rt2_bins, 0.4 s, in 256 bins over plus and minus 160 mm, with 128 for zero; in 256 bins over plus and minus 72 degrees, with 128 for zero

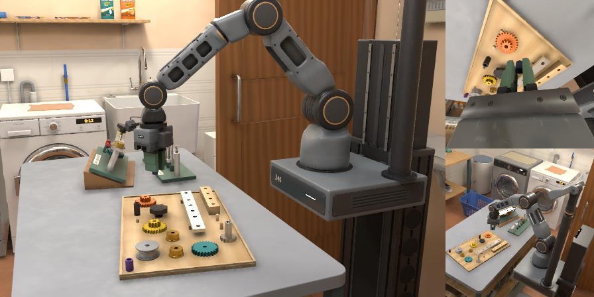R 536 -74 107, 0 0 -100, -82 -58 0, 14. Base. Camera 804 1060 439, -36 -90 -24, -93 38 0

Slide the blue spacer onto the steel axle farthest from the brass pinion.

0 95 59 140 128 128 125 255 128 128 128
